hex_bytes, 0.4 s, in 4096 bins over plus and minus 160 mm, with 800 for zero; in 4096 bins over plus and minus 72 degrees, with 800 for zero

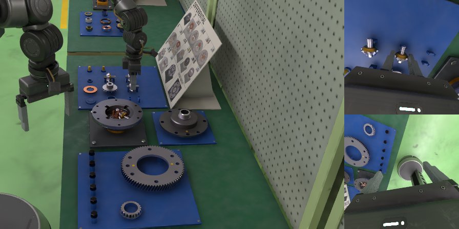R -254 675 967, 0 100 0, -75 0 -66, 110. L -77 954 1649, 0 100 0, 17 0 -99, 35. Base. Camera 987, 5 55 83, 100 -9 0

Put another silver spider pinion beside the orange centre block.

8008008008008008000007F77FD5E0800800800B7F800800800
